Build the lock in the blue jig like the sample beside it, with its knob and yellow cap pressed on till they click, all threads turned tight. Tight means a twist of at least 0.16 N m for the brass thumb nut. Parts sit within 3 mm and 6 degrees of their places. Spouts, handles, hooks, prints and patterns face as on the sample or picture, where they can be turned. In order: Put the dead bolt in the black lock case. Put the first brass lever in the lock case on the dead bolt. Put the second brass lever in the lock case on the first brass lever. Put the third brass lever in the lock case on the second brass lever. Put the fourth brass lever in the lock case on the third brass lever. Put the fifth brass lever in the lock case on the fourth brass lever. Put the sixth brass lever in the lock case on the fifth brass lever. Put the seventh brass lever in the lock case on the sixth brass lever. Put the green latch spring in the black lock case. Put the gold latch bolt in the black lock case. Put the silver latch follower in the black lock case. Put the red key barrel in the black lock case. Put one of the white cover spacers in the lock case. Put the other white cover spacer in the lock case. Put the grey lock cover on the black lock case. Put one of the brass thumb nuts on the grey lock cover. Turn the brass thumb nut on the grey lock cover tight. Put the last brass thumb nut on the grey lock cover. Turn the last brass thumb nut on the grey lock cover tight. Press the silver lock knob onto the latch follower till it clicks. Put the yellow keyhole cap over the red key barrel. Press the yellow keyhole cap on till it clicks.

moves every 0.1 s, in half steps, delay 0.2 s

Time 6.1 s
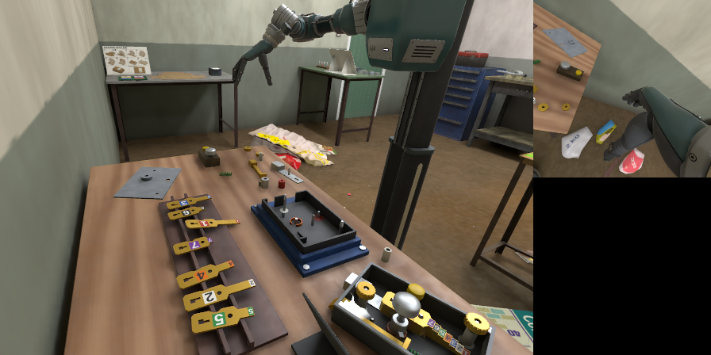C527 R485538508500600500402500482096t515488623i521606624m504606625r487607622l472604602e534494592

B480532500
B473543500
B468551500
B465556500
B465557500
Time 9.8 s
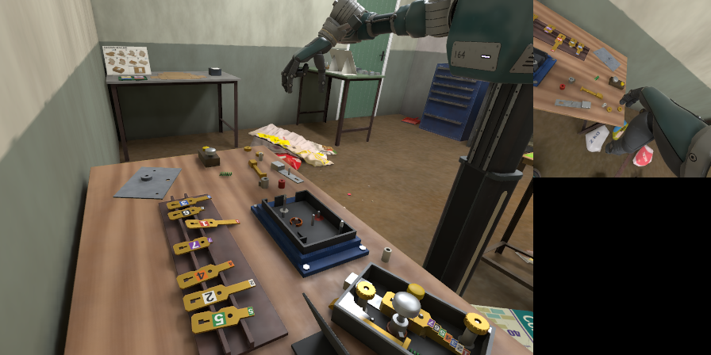C527 R525534463500600500401500483079t515499624i524591626m506595625r490540566l478539560e573493547

R476566461500552500500t500511500i500496500m501490500
R472576455502562501500t500504500i500496500m500495500
R471582452502566501500t500503500m500496500e439560403
R469582452502566501500t500503500i500496500e449558403
R470586454500566500500t501513498i499492499m500493498r500501498l501501498e463560402
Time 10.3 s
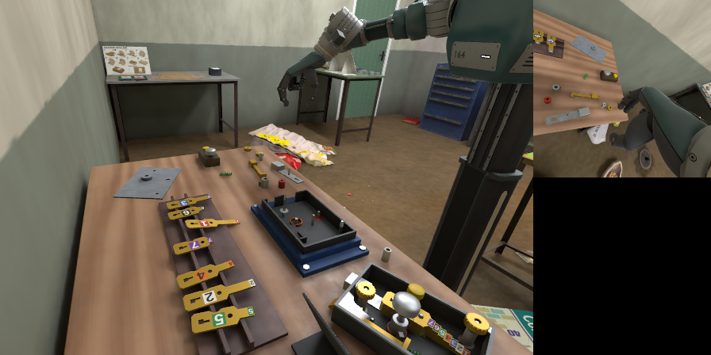C527 R520543457500600499401501515049t515515624i524579626m507579625r490540566l478539560e559503533

R472586455500564500500t500503500i500499500m500498500r500501500l501500500
R473580458501560503500t500498500i500502500m500501500r500500501
R476572463501552503500l500500501
R484564475502536501500i500503500
R492558486500518500500
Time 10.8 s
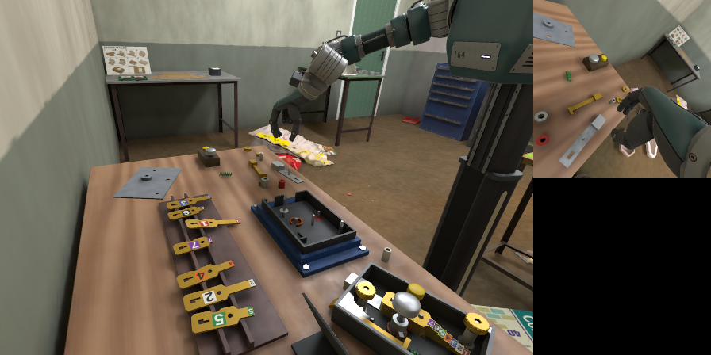C527 R512567444500600499428501569039t515521624i523574625m506575625r490541566l479539559e550518508

R500540496499506502500
R503524497
hold
R501502496500500500500
hold
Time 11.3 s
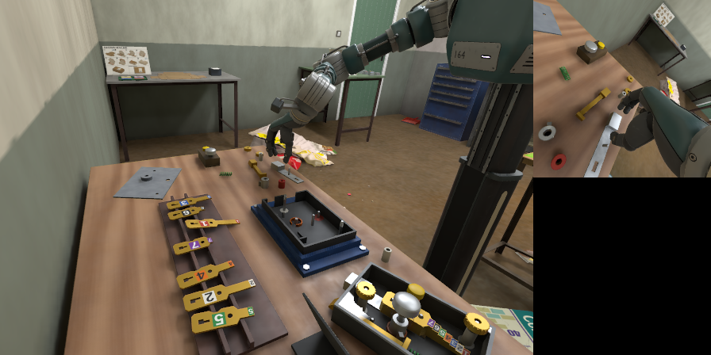C527 R509579441500600499441500581045t515517624i523577625m506577625r490540566l479539560e551525499

hold
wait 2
R504500501
R502508507
R499516513502498501500e500496511
R500522511
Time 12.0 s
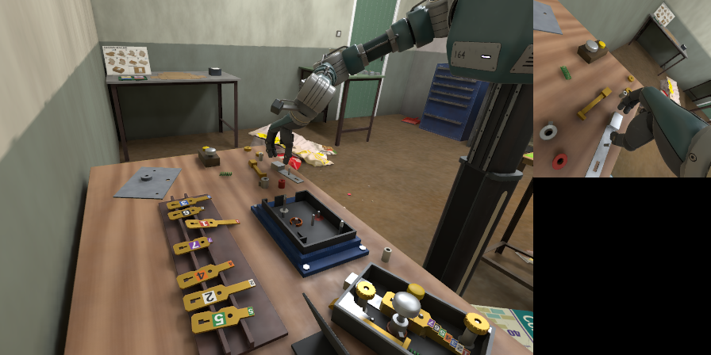C527 R509579441500600499441500581045t515517624i523577625m506577625r490540566l479539560e551526499

R500524506
R502522501
R503518499
hold
R503504499
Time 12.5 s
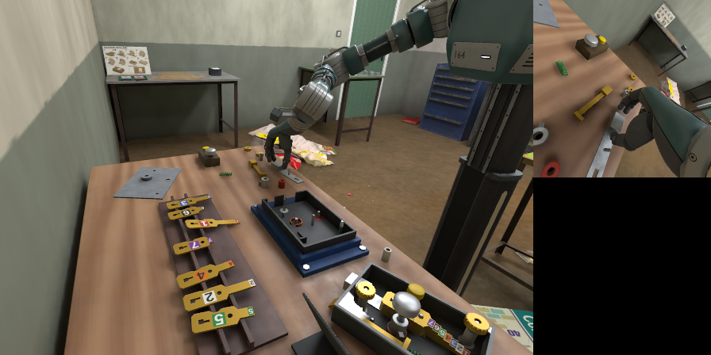C527 R509585443500600500440500580045t515517624i523577625m506577625r490540566l479539560e552526500

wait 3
R501498496
R500498496
hold
hold
R503498499499498502500
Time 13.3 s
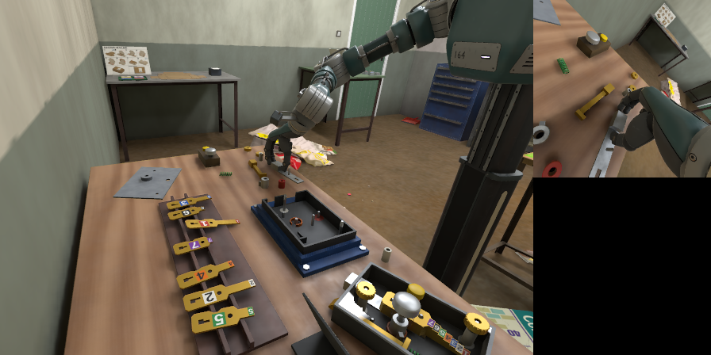C527 R508586443499600500440500580045t515517624i523577625m506577625r490540566l479539560e552527500

hold
hold
hold
Rt500503500i500497500m500498500
Rt500505500i500495500m500495500
Ri500495500
